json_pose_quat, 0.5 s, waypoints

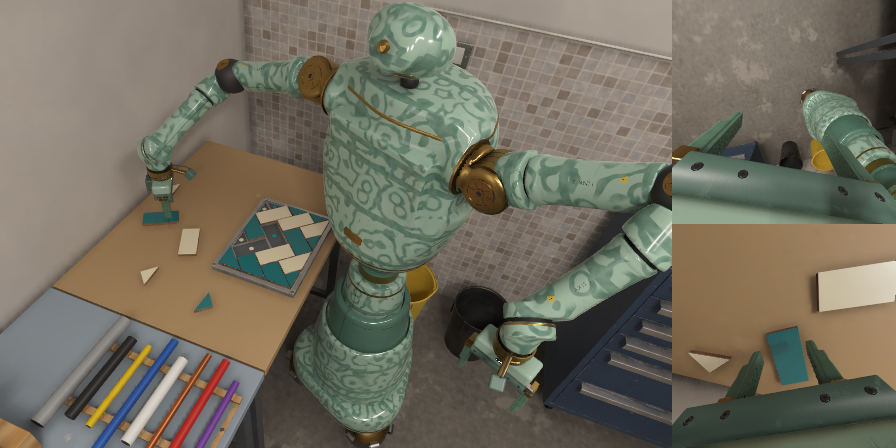R 368 -543 849, 0 0 -100, 54 84 0, 59. L 212 441 997, 0 0 -100, -1 -100 0, 110. Base. Camera 771 495 1808, -54 -48 -69, -72 69 8
{"right": {"position": [0.368, -0.543, 0.849], "rotation": [0.001, -0.280, -0.960, -0.002], "gripper": 0.059}, "left": {"position": [0.212, 0.441, 0.997], "rotation": [0.001, 1.000, -0.003, 0.001], "gripper": 0.110}, "base": [0.000, 0.000, 0.000]}

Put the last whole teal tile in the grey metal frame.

{"right": {"position": [0.371, -0.541, 0.820], "rotation": [0.000, -0.276, -0.961, 0.002]}, "base": [0.000, 0.000, 0.001]}
